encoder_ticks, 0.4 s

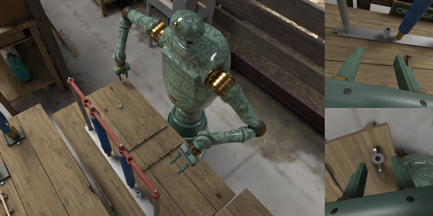R joints -13 87 -41 102 75 -38 -50, 210 -506 47, -1 1 -100, -100 7 1, 42. L joints -23 43 6 135 34 -58 -138, 407 333 226, 78 -7 -62, -10 -100 0, 54. Torso joints 329. Base. Camera 779 697 1443, -36 -46 -81, -79 61 1
1904,3034,1579,3211,2900,1613,1480,42,1785,2537,2115,3586,2440,1389,480,54,329,0,0,2048

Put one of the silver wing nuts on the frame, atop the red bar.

1929,2943,1581,3136,2886,1581,1441,42,1785,2537,2115,3586,2440,1389,480,54,329,0,0,2048
